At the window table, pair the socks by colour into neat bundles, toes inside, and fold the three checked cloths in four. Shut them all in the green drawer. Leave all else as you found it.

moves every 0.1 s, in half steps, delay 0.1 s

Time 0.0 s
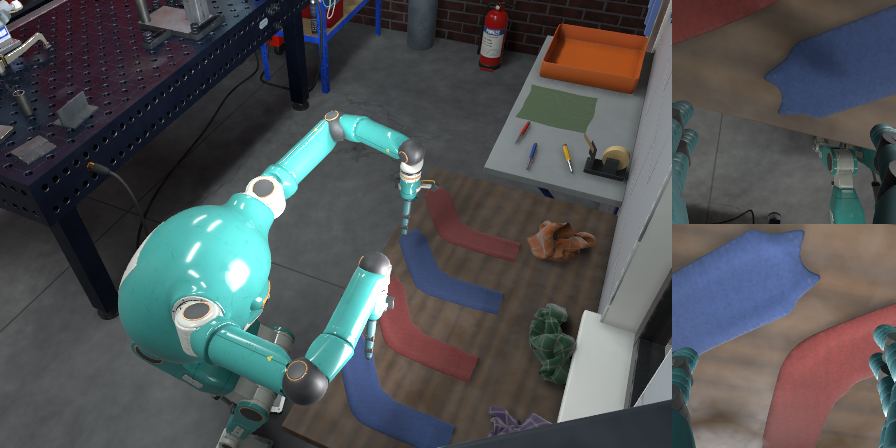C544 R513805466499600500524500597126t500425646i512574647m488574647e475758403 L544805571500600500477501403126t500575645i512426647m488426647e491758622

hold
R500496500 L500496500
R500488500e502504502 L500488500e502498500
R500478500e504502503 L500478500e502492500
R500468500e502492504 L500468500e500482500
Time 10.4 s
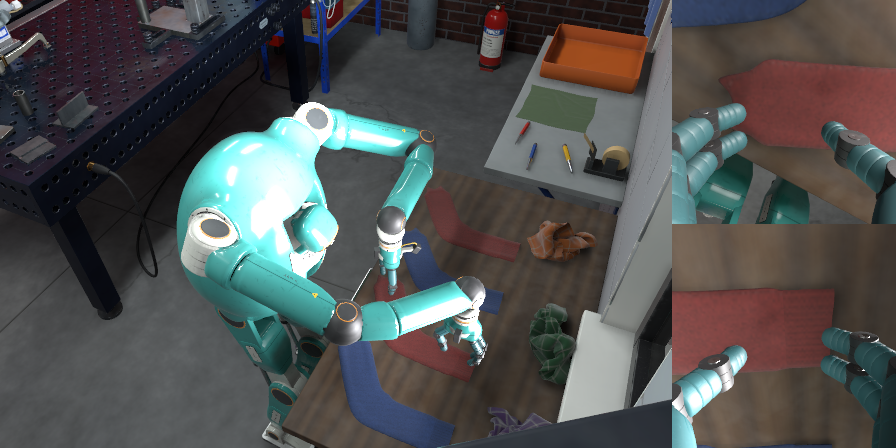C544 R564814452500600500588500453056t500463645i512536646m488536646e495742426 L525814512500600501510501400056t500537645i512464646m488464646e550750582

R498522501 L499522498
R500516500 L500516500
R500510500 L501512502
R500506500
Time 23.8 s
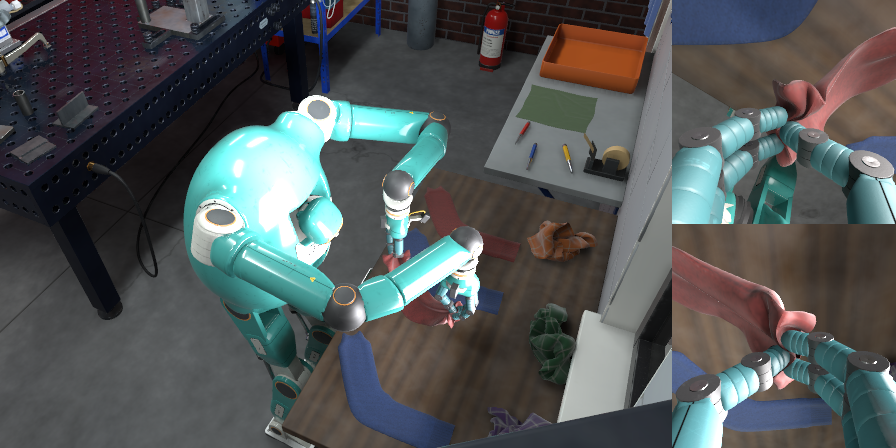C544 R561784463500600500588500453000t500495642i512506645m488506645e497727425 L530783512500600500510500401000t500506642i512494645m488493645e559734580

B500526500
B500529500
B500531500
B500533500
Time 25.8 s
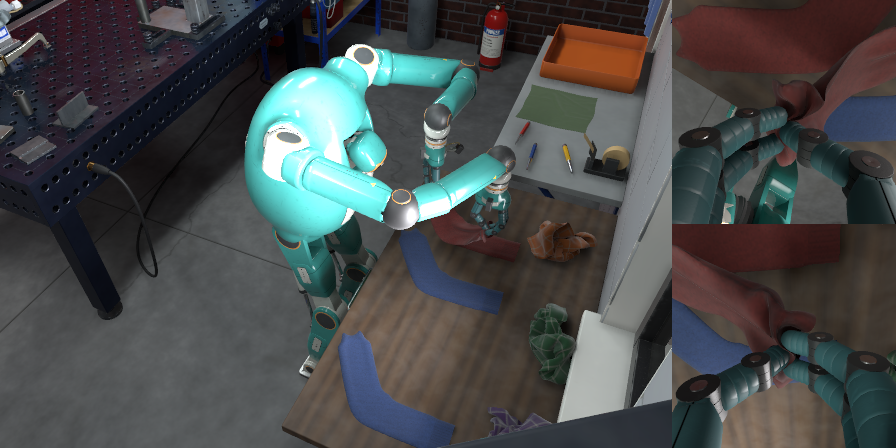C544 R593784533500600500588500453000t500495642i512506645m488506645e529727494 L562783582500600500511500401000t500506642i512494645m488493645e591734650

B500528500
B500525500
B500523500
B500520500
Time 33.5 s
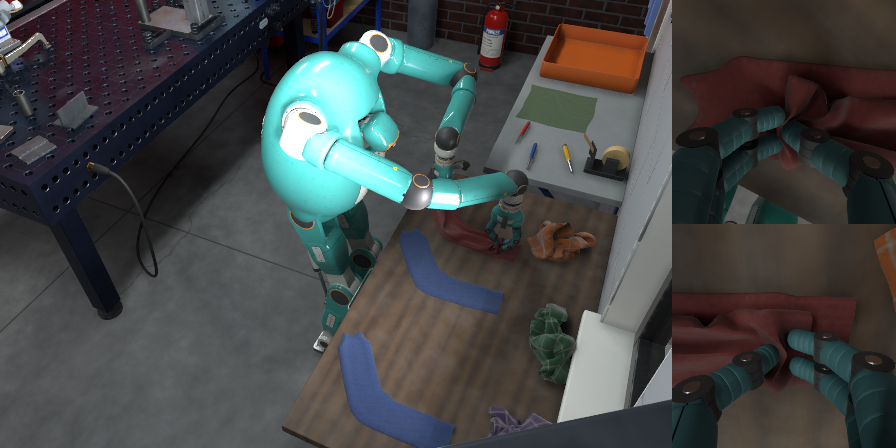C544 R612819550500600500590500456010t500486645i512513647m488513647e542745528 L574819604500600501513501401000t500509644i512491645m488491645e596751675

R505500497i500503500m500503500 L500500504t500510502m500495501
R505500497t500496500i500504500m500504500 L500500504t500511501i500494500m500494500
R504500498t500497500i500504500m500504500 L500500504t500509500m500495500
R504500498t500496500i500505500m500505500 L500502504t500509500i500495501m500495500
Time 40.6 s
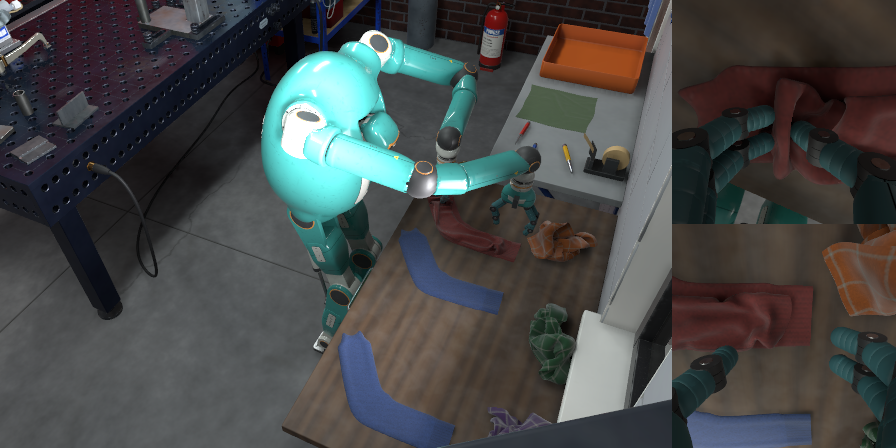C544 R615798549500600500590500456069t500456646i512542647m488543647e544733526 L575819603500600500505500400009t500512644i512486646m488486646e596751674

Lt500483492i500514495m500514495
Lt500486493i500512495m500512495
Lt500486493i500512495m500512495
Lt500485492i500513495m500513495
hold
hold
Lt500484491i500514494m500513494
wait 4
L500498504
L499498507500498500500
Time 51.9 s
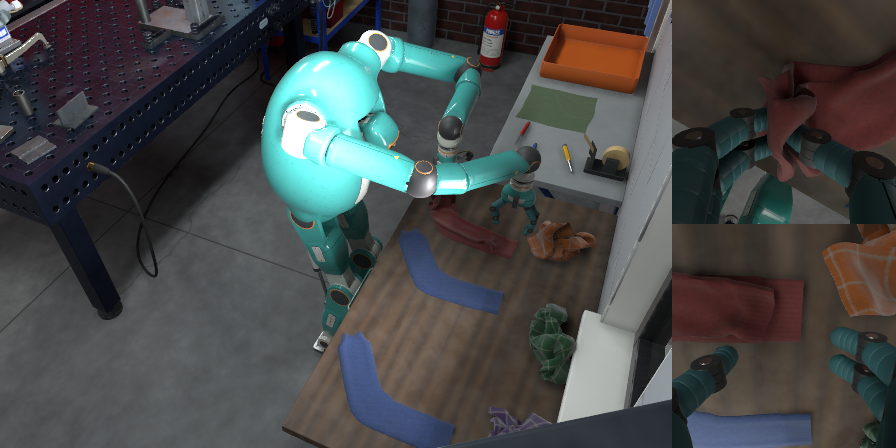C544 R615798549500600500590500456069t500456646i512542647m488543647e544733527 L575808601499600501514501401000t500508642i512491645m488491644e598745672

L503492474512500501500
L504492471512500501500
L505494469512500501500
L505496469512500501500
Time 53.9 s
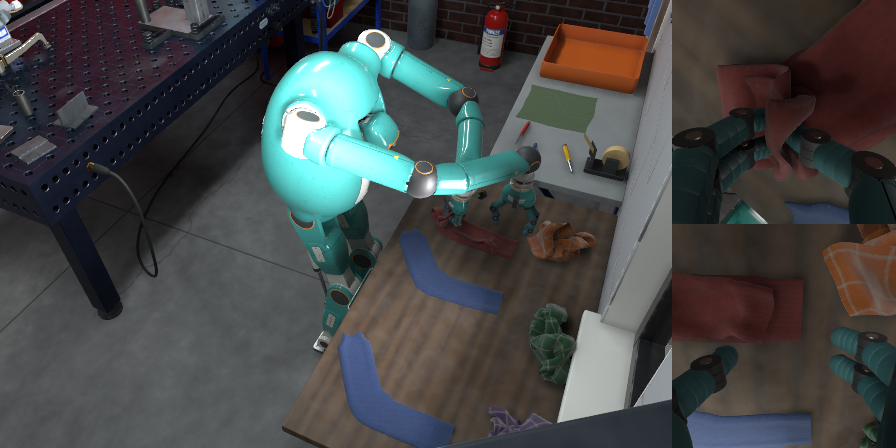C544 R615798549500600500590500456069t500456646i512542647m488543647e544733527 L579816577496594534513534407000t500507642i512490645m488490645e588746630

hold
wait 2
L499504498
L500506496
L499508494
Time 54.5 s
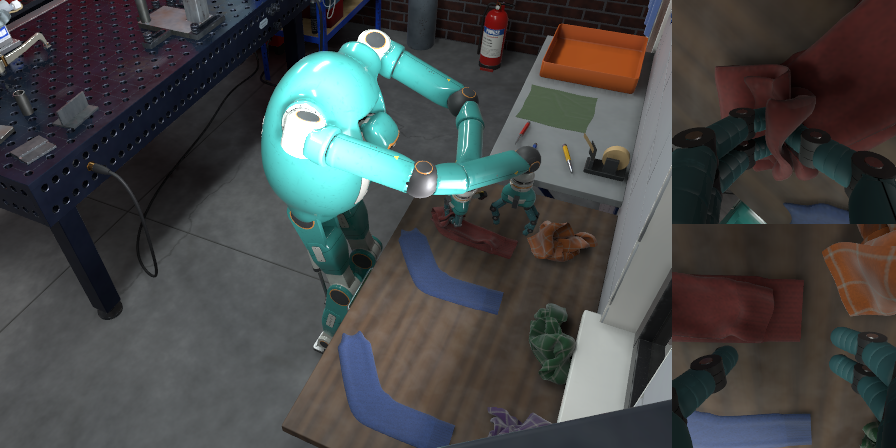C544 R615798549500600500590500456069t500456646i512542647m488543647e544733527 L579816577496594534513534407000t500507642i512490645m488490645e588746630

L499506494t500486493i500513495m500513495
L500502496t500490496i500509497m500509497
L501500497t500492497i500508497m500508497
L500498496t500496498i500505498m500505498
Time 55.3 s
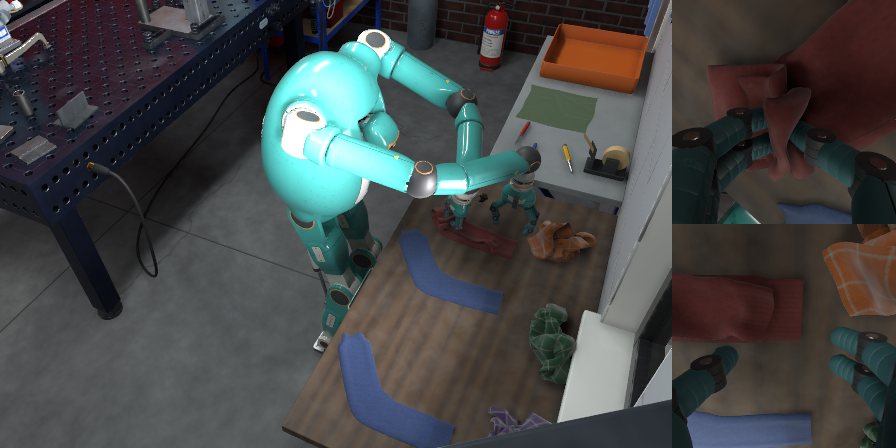C544 R615798549500600500590500456069t500456646i512542647m488543647e544733527 L579817575496594534513534407010t500514644i512486646m488486646e587747628

L500500496t500506501i500495501m500495501
L500498496t500507500i500493500m500494500
Lt500503500i500496500
L501498497t500505500i500494500m500494500
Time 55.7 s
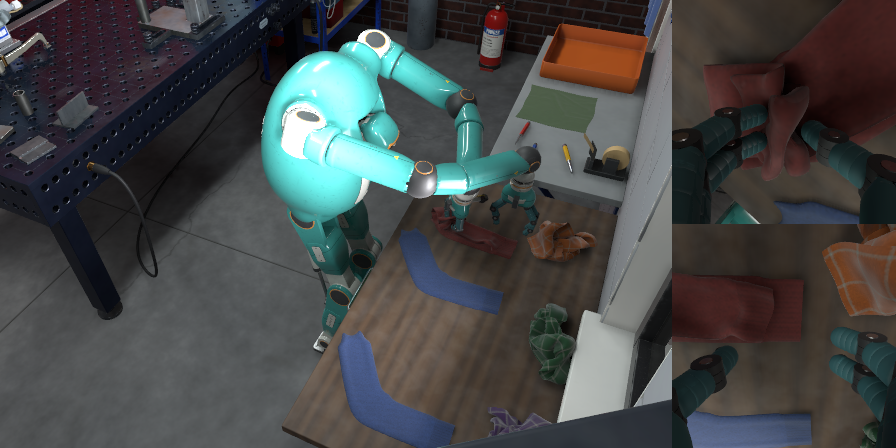C544 R615798549500600500590500456069t500456646i512542647m488543647e544733527 L579817574496594534513534407027t500523645i512479647m488479647e586746627

L501500497i500496500m500496500
L500500496t500506500i500494500m500494500
L498498496t500504500i500497500m500496500
L498488501496500500500t500505500i500495500m500495500
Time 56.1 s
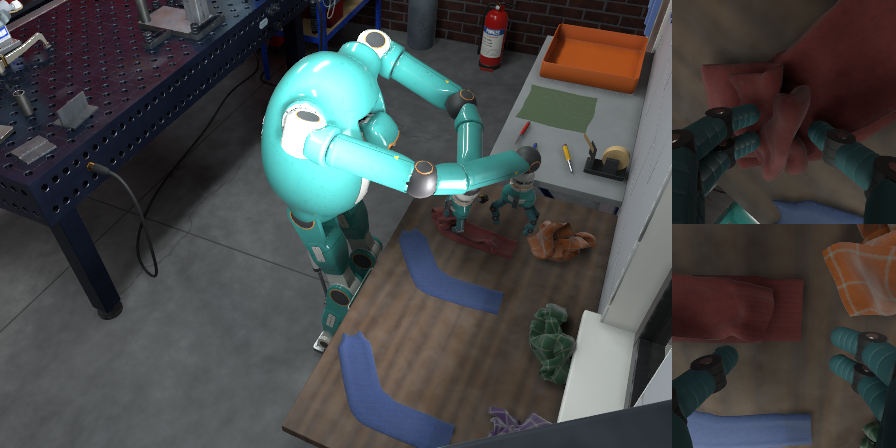C544 R615798549500600500590500456069t500456646i512542647m488543647e544733527 L579817573496594534513534407038t500528646i512473647m488473647e586746627

L501476506488500499500
L502466513484500499500t500504500i500495500m500496500
L499458516481500498500t500503500m500496500
L497462521481500498500t500503500i500497500
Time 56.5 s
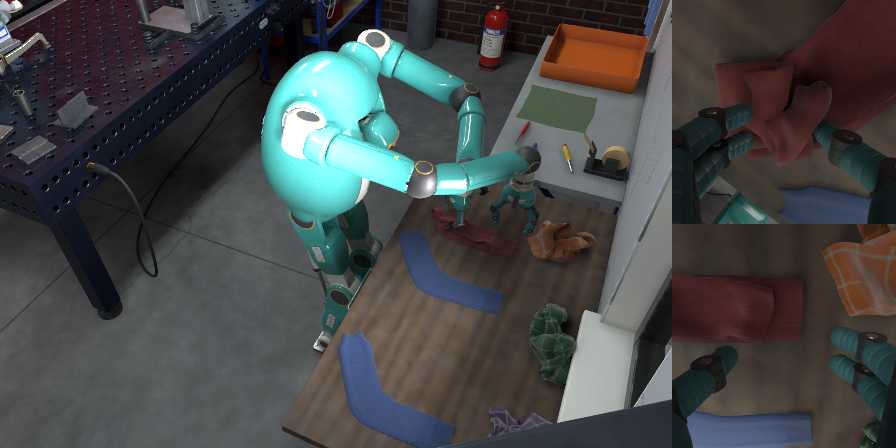C544 R615798549500600500590500456069t500456646i512542647m488543647e544733527 L579811575497597525513525404047t500532646i512468647m488469647e590744632

L496468529481500498500
L496476537484500499500
L495480545484500499500t500501500
L493484550486500498500
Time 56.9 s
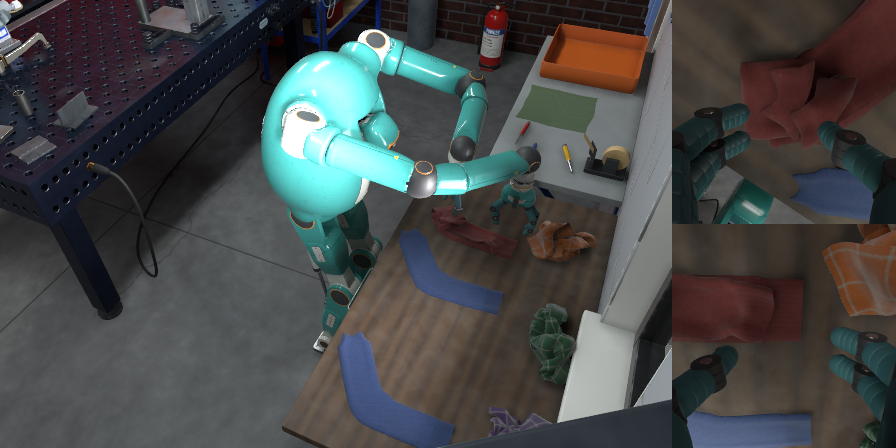C544 R615799549500600500590500456069t500456646i512542647m488543647e544733527 L578804581499599511514511402051t500534645i512467647m488467647e596742645

L492486548487500500500
L494488538488500499500
L497492526493500499500
L497496512
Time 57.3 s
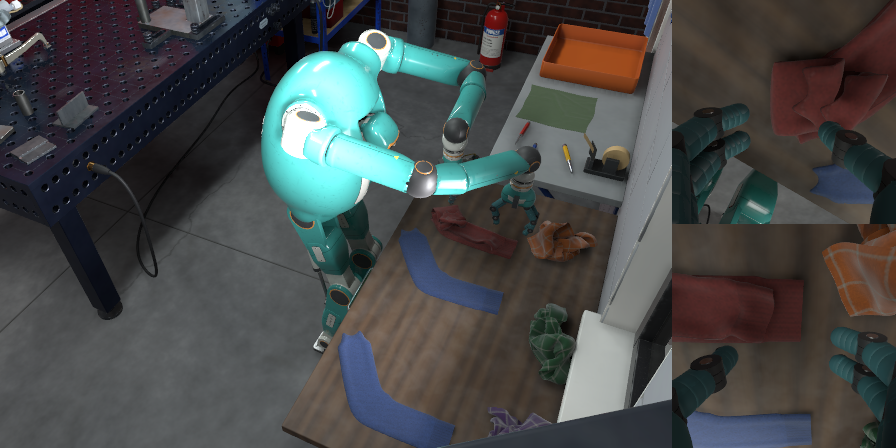C544 R615798549500600500590500456069t500456646i512542647m488543647e544733527 L576801590500600501514501401051t500535645i512466647m488467647e599741660

L499500503498500501500
hold
hold
hold
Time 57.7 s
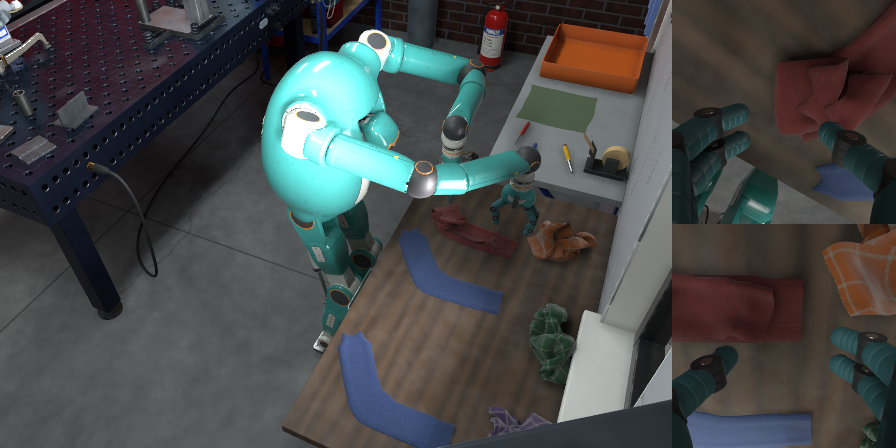C544 R615798549500600500590500456069t500456646i512542647m488543647e544733527 L576801591500600500514500401051t500535645i512466647m488467647e599741662

L500500500
R497500495t500505500i500495500m500495500 L500504500t500498500i500502500m500502500
R492500484 L499514498t500492499i500507499m500506499
R486500471t500505500i500495500m500495500 L498526496t500496500i500503500m500503500
R478500459i500498500m500498500 L496536497500498500500t500490498i500508498m500508499
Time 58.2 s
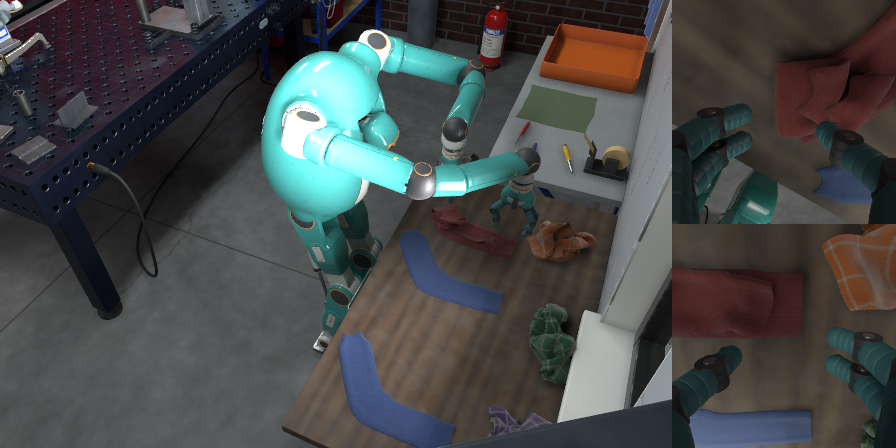C544 R614798546500600500590500456062t500460646i512539647m488539647e544733525 L576803591500600500514500401044t500531645i512470647m488470646e599742662

R475500452t500510498i500492499m500492499 L496542495t500502500i500498500m500499500
R474500450t500504500i500497500m500497500e474496455 L496542495500498500500
R476500454t500510499i500492499m500492499e475494461 L496540497i500496501m500496501
R479500461t500496500i500502500m500502500e479498470 L496534497
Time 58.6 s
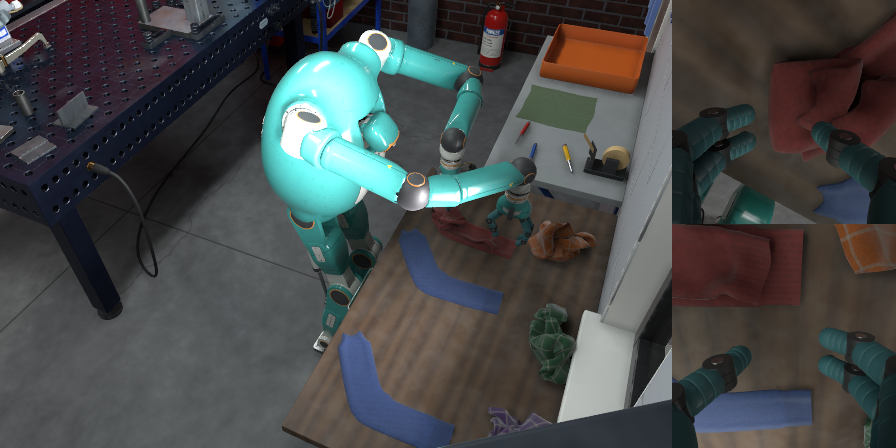C544 R609798536500600500590500456050t500467645i512534646m488534646e538734516 L575812590500600500515500401043t500530645i512470646m488471646e597747661

R484500470t500495500e483500477 L499526498
R487502477e487500482 L500522500
R489500481 L500518500
R489500481 L500518500
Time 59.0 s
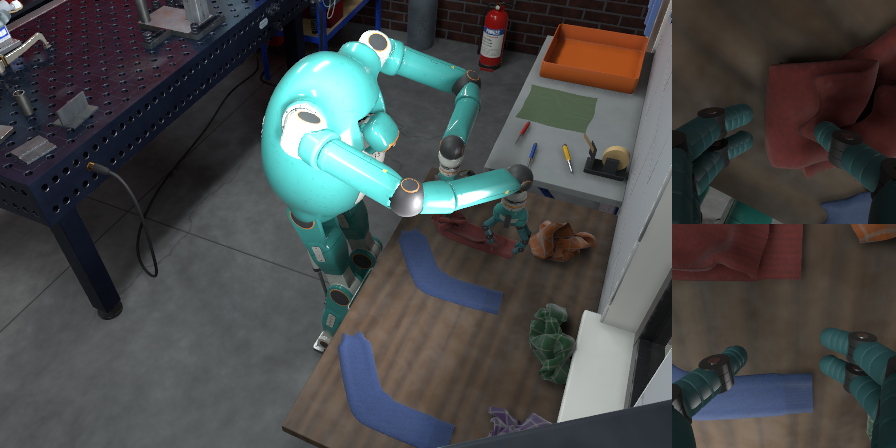C544 R606799530500600500590500456055t500463645i512535646m488535646e534733510 L575818590500600500515500401046t500532645i512469647m488469647e596750661

R490500485 L500516500
R491500486 L500514500t500501501
R496500491 L501512502t500502501
R498502496 L501512502t500503502
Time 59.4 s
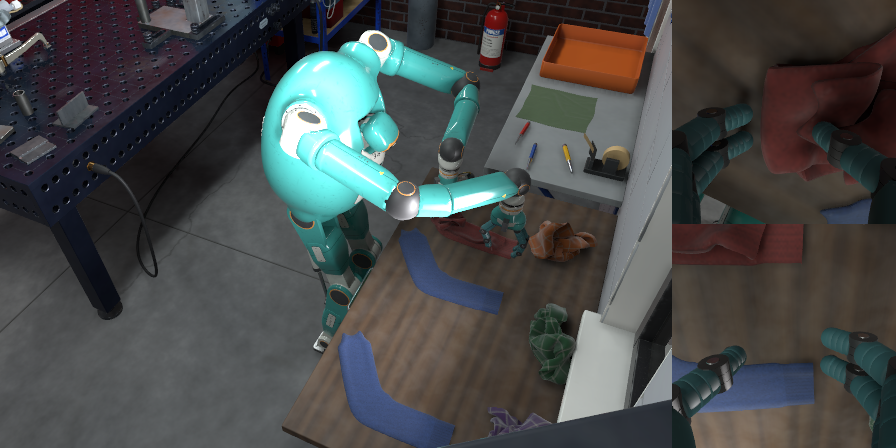C544 R604798526500600500590500456056t500463645i512535646m488536646e532733507 L575819589500600499515499401044t500530644i512469647m488469647e595751661

Lt500504502
hold
Lt500505502
Lt500506502
hold
R504496498 Lt500507502
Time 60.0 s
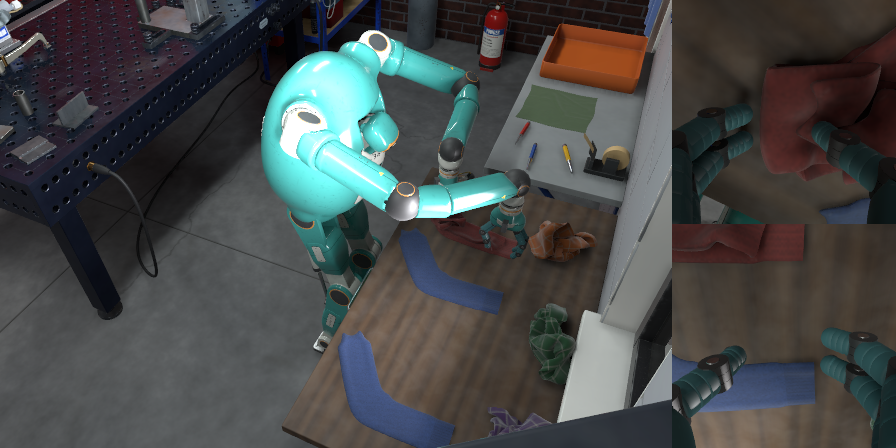C544 R603799526500600500590500456056t500463645i512535646m488536646e532733507 L575819589500600498515498401044t500530645i512469647m488469647e595752662

hold
Lt500508502
hold
Lt500508502
Lt500504501m500501500
Lt500498500i500503499m500503499
Li500503500m500504500
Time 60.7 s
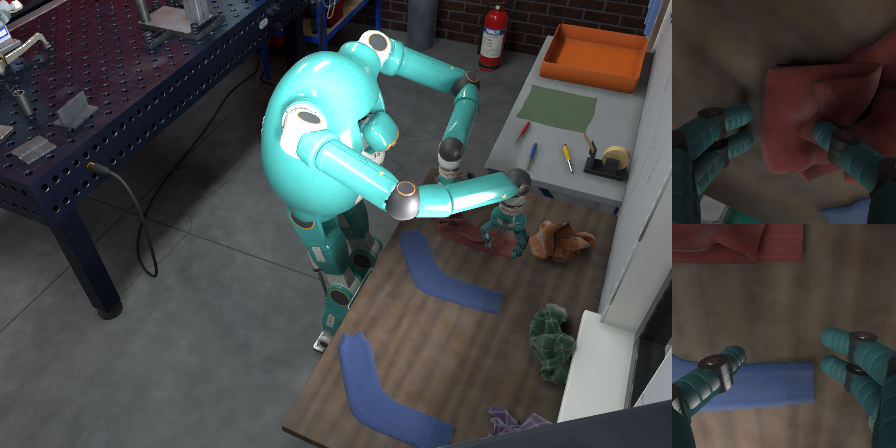C544 R604798526500600500590500456056t500463645i512535646m488536646e532733507 L575819590500600498515498401044t500530645i512469647m488469647e595752662

Lt500496499i500504499m500504499
Lt500488497i500510498m500510498
Lt500499501i500502500m500502500
Lt500494499i500505499m500505499
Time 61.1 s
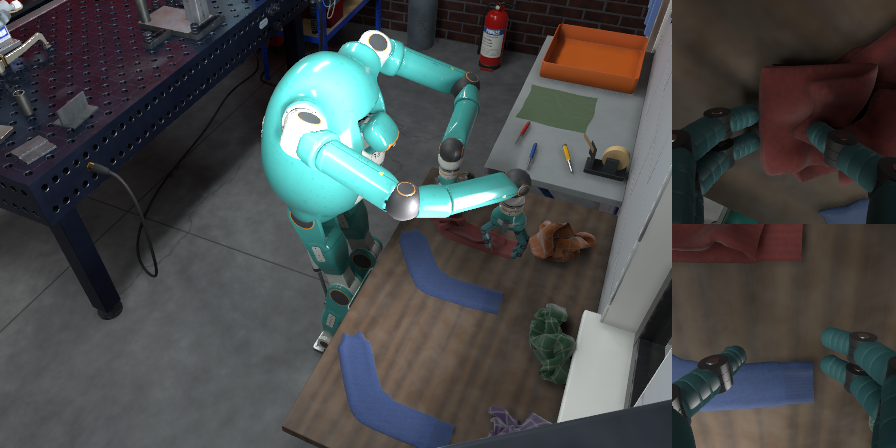C544 R604798526500600500590500456056t500463645i512535646m488536646e532733507 L575820589500600498515498401031t500524643i512476645m488476645e595752661

Lt500491499i500507499m500507499
Lt500491499
Lt500492499i500506499m500507499
Li500504500
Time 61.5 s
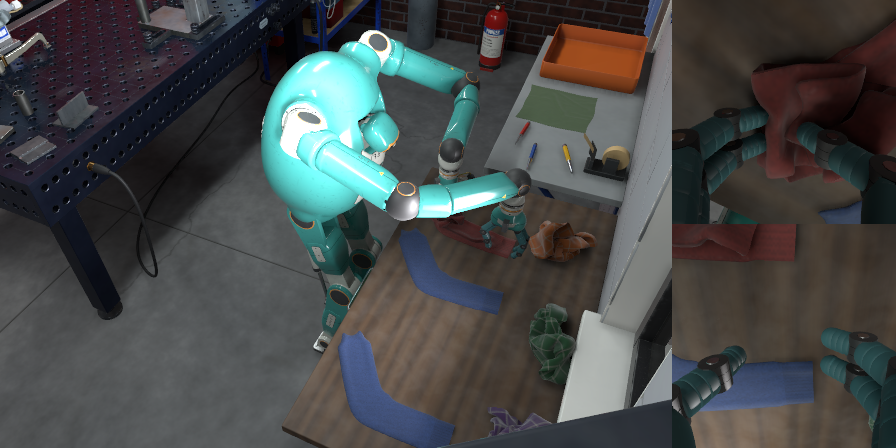C544 R604798526500600500590500456056t500463645i512535646m488536646e532733507 L575820589500600498515498401018t500517642i512482645m488482645e595752661

Lt500499501i500502500m500502500
Lt500499501
hold
Lt500498501i500502500m500502500
Lt500492498i500507498m500507498
Lt500487496i500511497m500511497
Lt500484493i500513495m500513495
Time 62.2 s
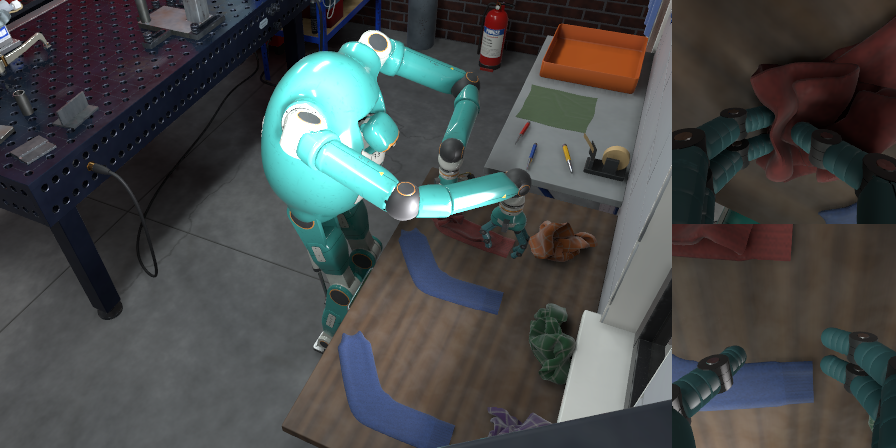C544 R604798526500600500590500456056t500463645i512535646m488536646e532733507 L575820589500600499515499401008t500512642i512487644m488487644e595752661

Lt500486494i500512496m500512496
Lt500487495i500511496
Lm500511496
Lt500486494i500512496m500512495
Lm500513495
Lt500486493i500513495
hold
Lt500485493m500513494
hold
hold
hold
hold
Li500513494
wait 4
L499504503503498501500
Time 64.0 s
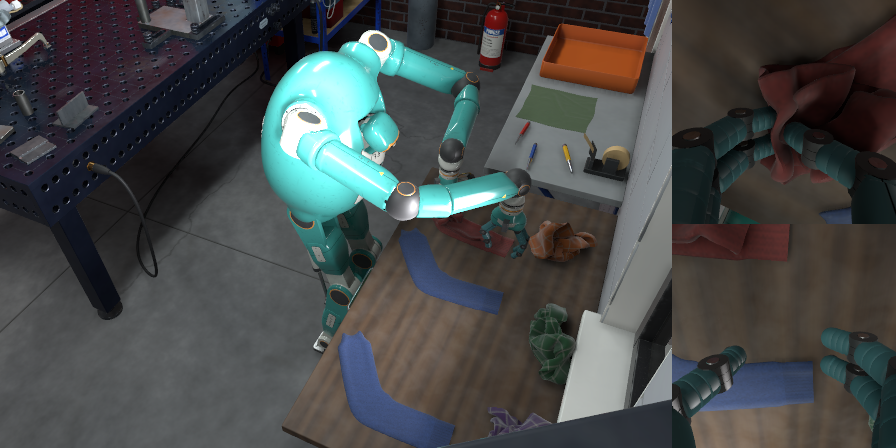C544 R604798526500600500590500456056t500463645i512535646m488536646e532733507 L575820589500600499515499401001t500508641i512490644m488490644e595752661

L499500503
L499492498
L500486496m500514494
L500482496500498500500i500514494
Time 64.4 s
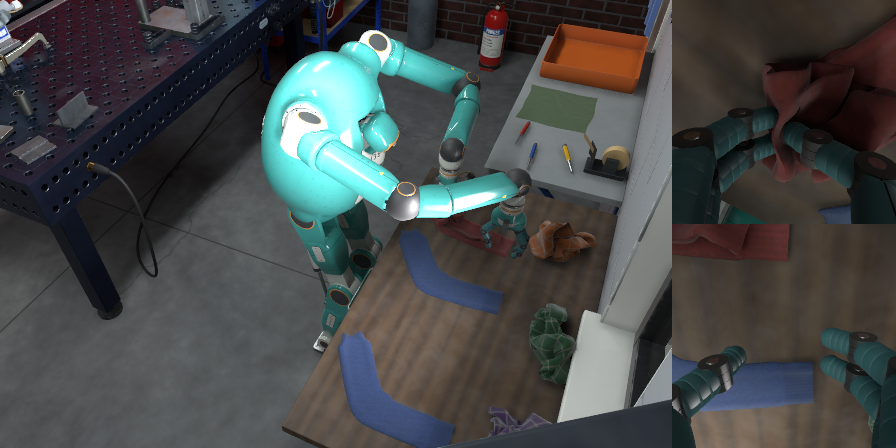C544 R604798526500600500590500456056t500463645i512535646m488536646e532733507 L575818589500600500516500401001t500508642i512490644m488490644e596751660

L500480496
L502480490500494500500t500485492
L503480488500492500500
L502480486500488500500t500484492
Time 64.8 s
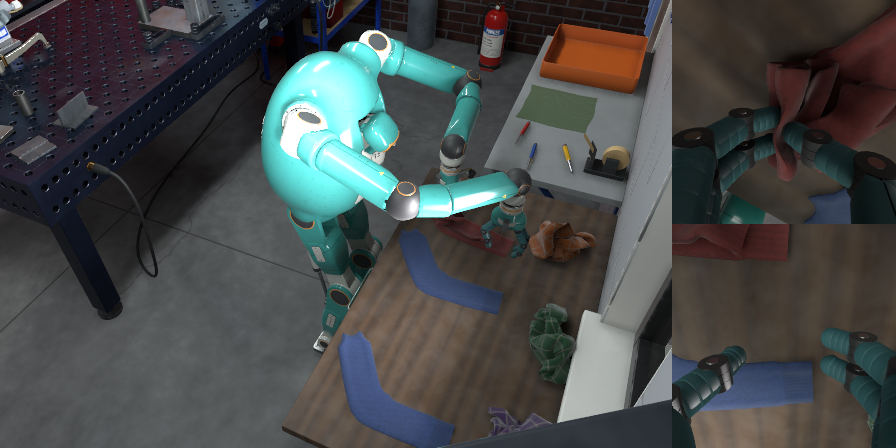C544 R604798526500600500590500456056t500463645i512535646m488536646e532733507 L576814587500600500519500402000t500508642i512491644m488490645e596749659

L503478483500486500500
L505478482500486500500
L505480482500486500500m500515494
L502484486500488500500i500514494
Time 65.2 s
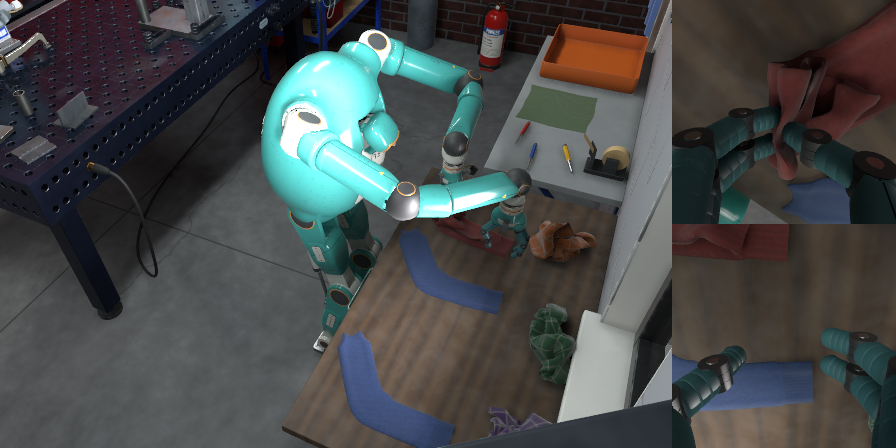C544 R604798526500600500590500456056t500463645i512535646m488536646e532733507 L577809584500600500529500404000t500508642i512490644m488490645e596748656

L502488490500492500500
Lm500515493
L501498497500498500500i500514494
L500500500t500483491
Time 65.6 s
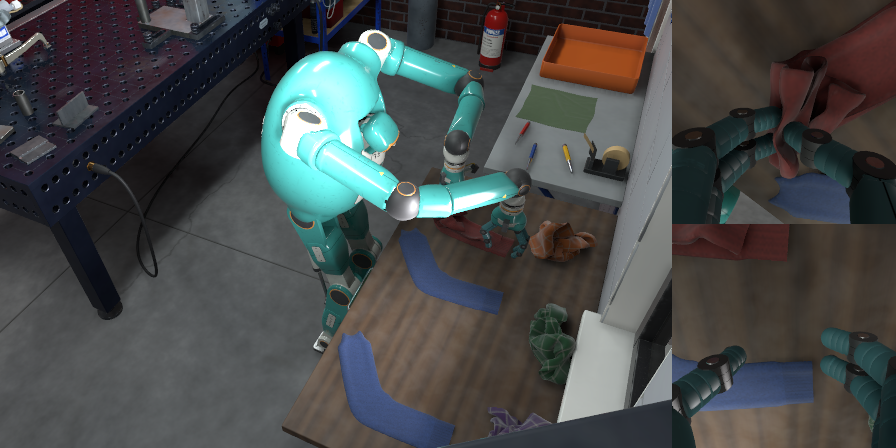C544 R604798526500600500590500456056t500463645i512535646m488536646e532733507 L577807582500600500534500406000t500508642i512491645m488491645e596746654

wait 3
L500502500
hold
L500502500
hold
hold
L503500496501494502500
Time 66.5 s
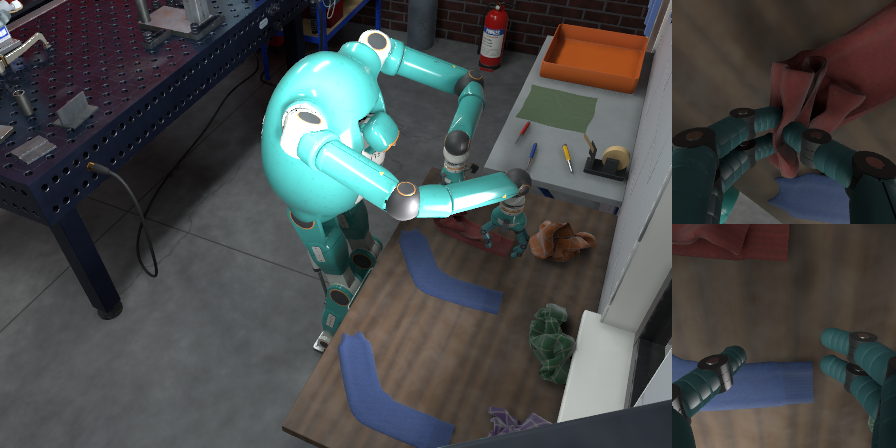C544 R604798526500600500590500456056t500463645i512535646m488536646e532733507 L577807582500600500534500406000t500508642i512491645m488491645e596747654

L504498489503488501500
L507496483504482503500
L511494477504478503500
L512494474504476503500
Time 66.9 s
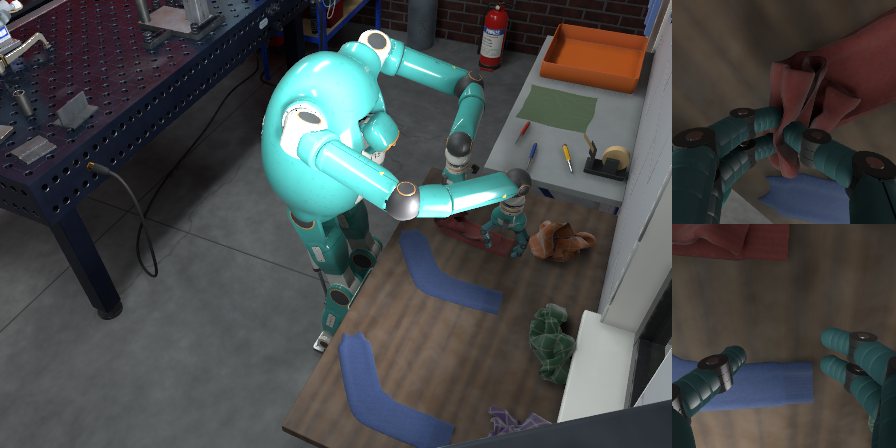C544 R604798526500600500590500456056t500463645i512535646m488536646e532733507 L578807580499600501542502409000t500508642i512491645m488491645e596747652

L512494474503476501500
L513498476504476503500i500514494
L514500478504476503500
L515502480504476503500
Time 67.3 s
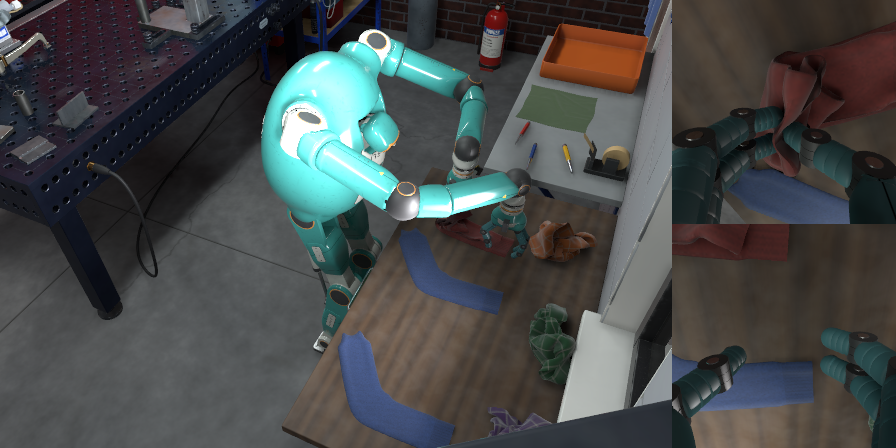C544 R604798526500600500590500456056t500463645i512535646m488536646e532733507 L581806575497600504557505418000t500507642i512491645m488491645e595746646

L517506481504478503500m500516493
L519508480503478505500
L519506480503478505500
L519506480504478505500i500514494
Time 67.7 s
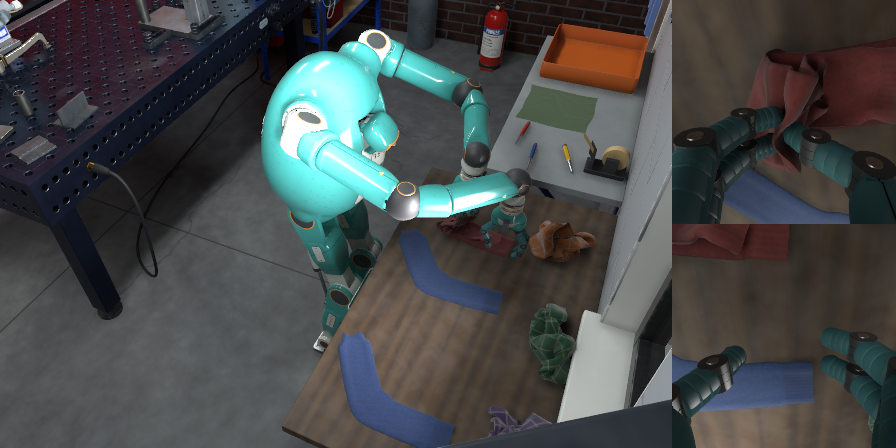C544 R604798526500600500590500456056t500463645i512535646m488536646e532733507 L585807570493600506571509430000t500507642i512492645m488491645e593747641

L518508482504478505500
L517512485504480503500
L517516485504486503500
L517518485503488505500
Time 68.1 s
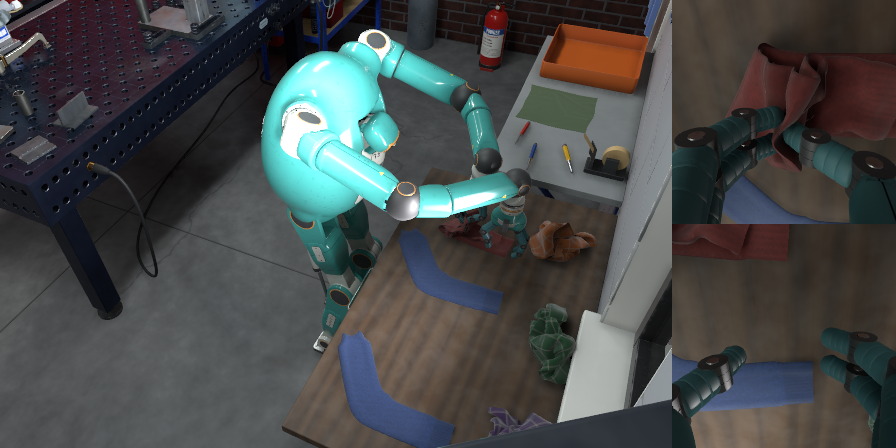C544 R604798526500600500590500456056t500463645i512535646m488536646e532733507 L589809567488599507581514443000t500507642i512492645m488492645e591747637

L516520488503490505500
L515520489504490503500
L515520490504490503500
L514516491504492503500
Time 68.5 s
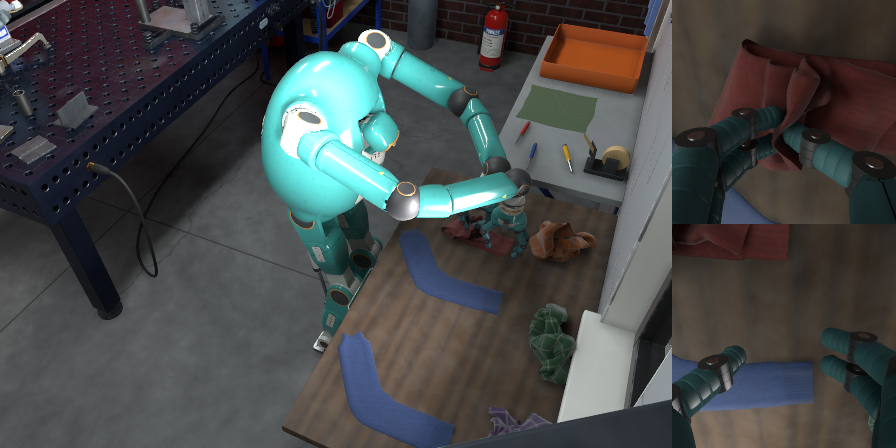C544 R604798526500600500590500456056t500463645i512535646m488536646e532733507 L592813564484598509584519450000t500507642i512492645m488492645e589748632

L510510493501494502500
hold
L502502499500500500500
hold
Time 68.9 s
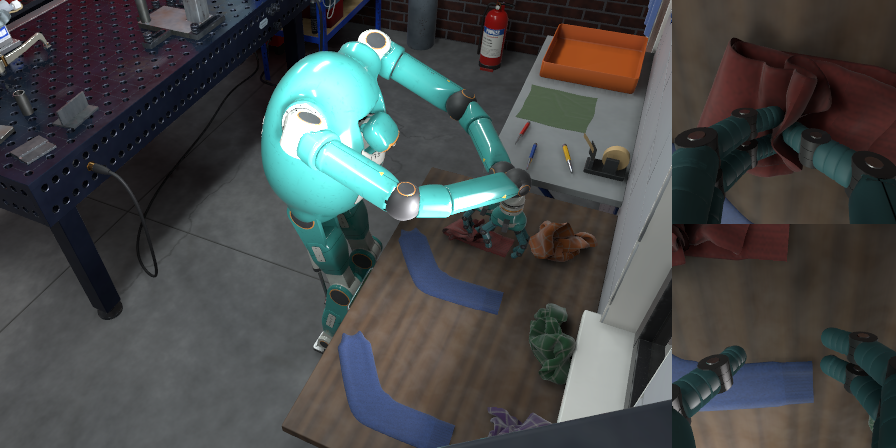C544 R604798526500600500590500456056t500463645i512535646m488536646e532733507 L594816563482598509586521454000t500507642i512492645m488492645e587748629

hold
hold
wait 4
L500504500
L502508499t500484492m500514493
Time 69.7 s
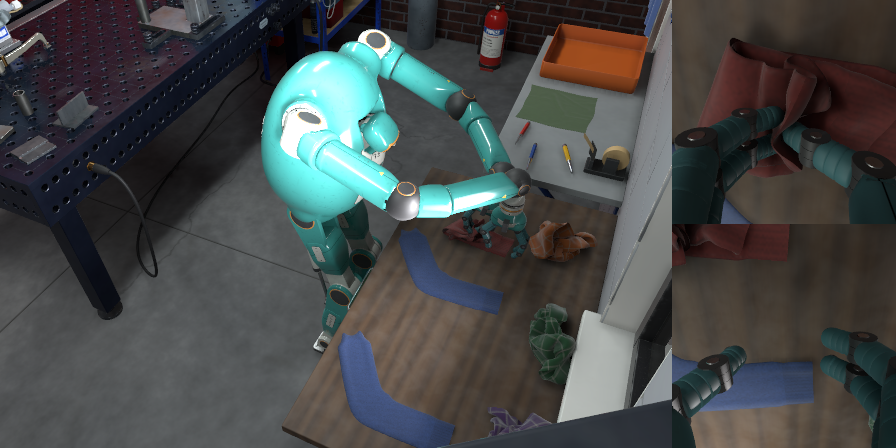C544 R604798526500600500590500456056t500463645i512535646m488536646e532733507 L594816563482598510586521454000t500507642i512492645m488492645e587748628

L504508498t500486493i500512495m500513494
L504504498t500487494i500511495m500512495
L504500498t500491496i500508496m500509496
Lt500501501i500499500m500500499
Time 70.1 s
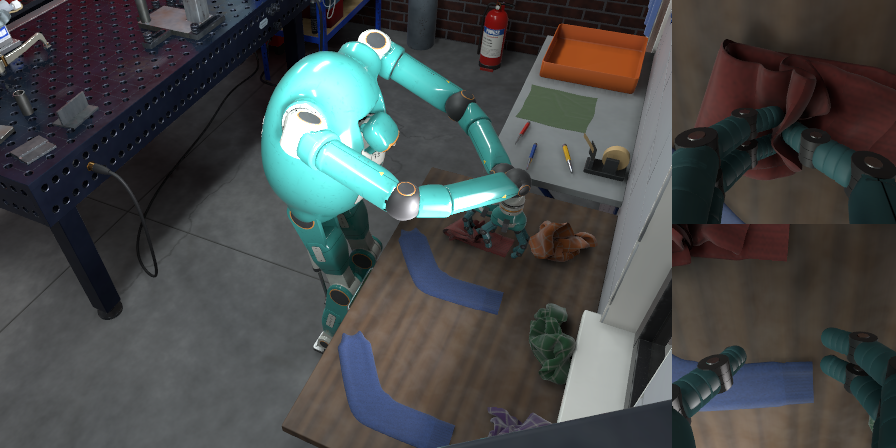C544 R604798526500600500590500456056t500463645i512535646m488536646e532733507 L595817563482598510586521454000t500507643i512492645m488492645e586748628

L502498499t500508502i500494501m500494501
L504498498t500510502i500492501m500493501
Lt500512502i500490501m500491501
L501500497t500507501i500494501
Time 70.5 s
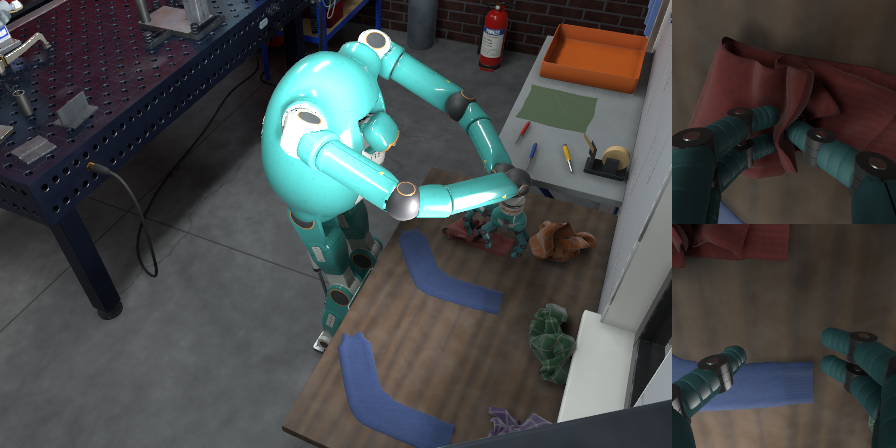C544 R604798526500600500590500456056t500463645i512535646m488536646e532733507 L596816562482598510586521454009t500513644i512487646m488487646e586748627

L504500498t500505501i500495501m500495501
L504498498t500504500i500496500m500495500
Li500496500
L502498499t500503500i500496500m500496500
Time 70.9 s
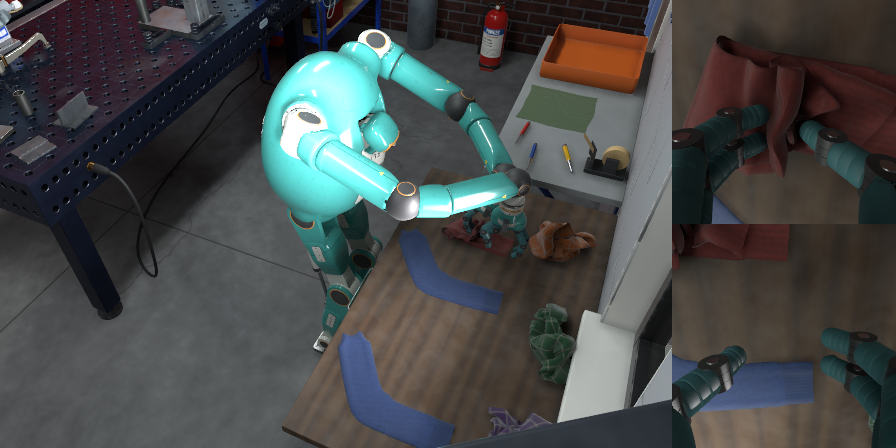C544 R604798526500600500590500456056t500463645i512535646m488536646e532733507 L596816562482598510586521454024t500521646i512481647m488480647e586747627

L504498498t500504500i500496500m500496500
Lt500504500i500496500m500496500
L502496499t500504500i500495500m500495500
L501490502498500496500t500503500
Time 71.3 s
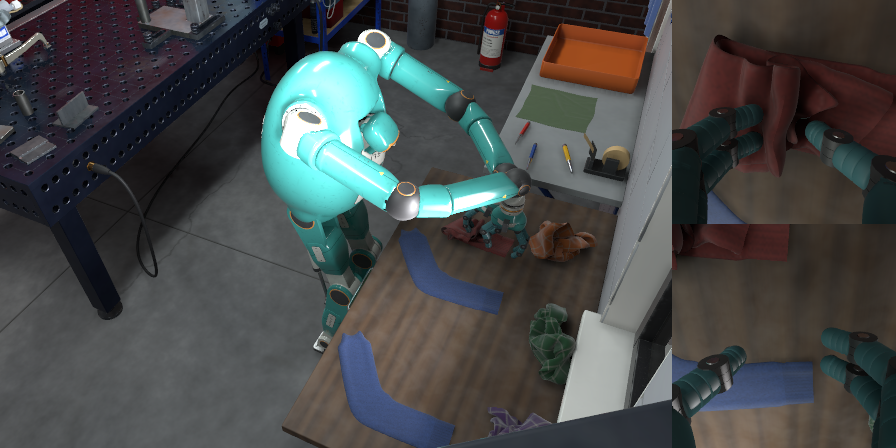C544 R604798526500600500590500456056t500463645i512535646m488536646e532733507 L597816562482598510586521454033t500526645i512476647m488476646e586747626

L498478505497500493500t500504500i500496500m500496500
L494470512495500489500t500504500i500496500m500496500
L493464512495500489500t500504500i500496500m500496500
L493466512495500489500t500504500i500496500m500496500
